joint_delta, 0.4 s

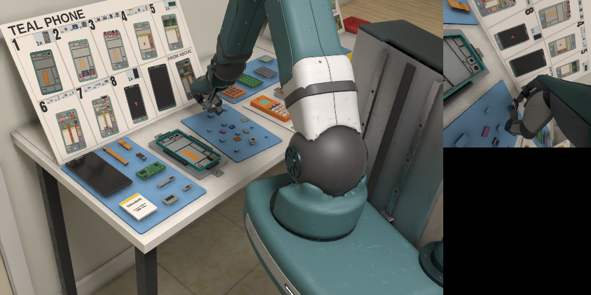R joints 97 39 114 -16 -35, -13 -563 857, -36 -14 -92, 35 -94 0, 12, tips 17 27 107, 17 65 108, 6 44 67. Torso joints 629. Base. Camera 453 423 1507, -38 -72 -58, -91 42 7

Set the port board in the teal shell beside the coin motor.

R501488502511500497t500503499i500497499m500500500 B500500500
